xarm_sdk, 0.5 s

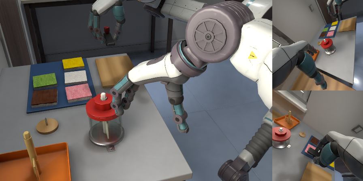R 518 -477 229, -1 -1 -100, 93 -37 -1, 21, tips 22 36 153, 30 78 155, 6 78 154. L 663 -66 225, 1 0 -100, -41 91 0, 119, tips 22 14 152, 30 -130 153, 5 -131 155. Base. Camera 966 284 599, -49 -67 -56, -80 60 0
right.set_servo_cartesian([518.1, -476.9, 228.7, -179.5, 0.9, 68.4])
right.set_gripper_position(153)
right.move_thumb(22.0, 36.5, 152.9)
right.move_index(29.8, 78.2, 154.6)
right.move_middle(5.6, 78.4, 154.4)
left.set_servo_cartesian([663.0, -66.3, 224.8, -179.7, 0.3, -155.8])
left.set_gripper_position(850)
left.move_thumb(21.6, 13.5, 151.8)
left.move_index(29.6, -129.8, 153.4)
left.move_middle(5.4, -130.8, 154.6)
base.move(0.0, 0.0, 0.0)

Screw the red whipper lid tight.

right.set_servo_cartesian([590.6, -377.0, 230.4, -179.8, 0.6, 68.5])
right.set_gripper_position(46)
right.move_thumb(22.4, 46.6, 150.2)
right.move_index(29.7, 71.6, 152.9)
right.move_middle(6.0, 75.2, 152.8)
left.set_servo_cartesian([664.8, 11.7, 229.1, -179.9, 0.4, -142.2])
left.move_thumb(21.5, 13.5, 151.8)
left.move_index(29.6, -130.0, 153.3)
left.move_middle(5.4, -131.0, 154.5)
base.move(-0.1, 0.0, 0.0)
